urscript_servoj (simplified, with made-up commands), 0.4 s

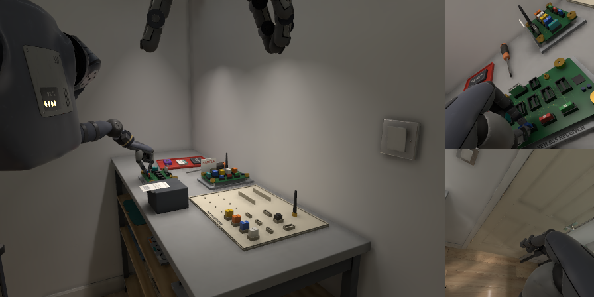R joints 118 73 -77 132 91 -95 58, 400 -270 453, 0 0 -100, 100 0 0, 96, tips 15 -12 123, 21 106 124, 4 106 125, -13 107 122, -28 104 102. L joints -46 23 66 95 71 -53 -32, 150 674 54, 7 5 -100, -88 -46 -9, 0, tips 16 -39 123, 16 -53 125, 6 -45 63, -10 -43 56, -22 -42 50. Torso joints 820. Base. Camera 390 -574 414, 6 97 -21, 100 -6 0
right: servoj([2.0633, 1.2812, -1.3447, 2.2953, 1.5911, -1.6588, 1.0107])
right: rq_move(0)
right: set_thumb([0.015, -0.012, 0.123])
right: set_index([0.021, 0.106, 0.124])
right: set_middle([0.004, 0.106, 0.125])
right: set_ring([-0.013, 0.107, 0.122])
right: set_little([-0.028, 0.104, 0.102])
left: servoj([-0.8067, 0.4091, 1.1449, 1.6546, 1.2405, -0.9251, -0.5653])
left: rq_move(255)
left: set_thumb([0.016, -0.039, 0.123])
left: set_index([0.016, -0.053, 0.125])
left: set_middle([0.006, -0.045, 0.063])
left: set_ring([-0.010, -0.043, 0.056])
left: set_little([-0.022, -0.042, 0.050])
set_torso([0.820])
set_base([0.000, 0.000, 0.0000])

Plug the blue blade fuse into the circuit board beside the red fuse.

right: servoj([2.0647, 1.2776, -1.3440, 2.2954, 1.5921, -1.6611, 1.0139])
left: servoj([-0.7974, 0.3831, 1.1499, 1.6454, 1.2690, -0.9007, -0.6176])
left: set_thumb([0.021, -0.072, 0.106])
left: set_index([0.023, -0.020, 0.106])
left: set_ring([-0.010, -0.043, 0.057])
left: set_little([-0.022, -0.042, 0.051])
set_base([0.000, 0.000, 0.0001])
